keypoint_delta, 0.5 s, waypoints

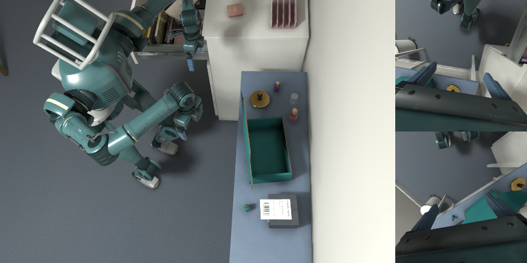R -165 1140 569, 0 100 0, 47 0 88, 110. L -165 1225 922, -2 99 -16, 23 16 96, 110. Base. Camera 1456, -11 90 42, 99 13 0

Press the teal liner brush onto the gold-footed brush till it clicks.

R500499500500501500500501500 L484488478527491518512515519
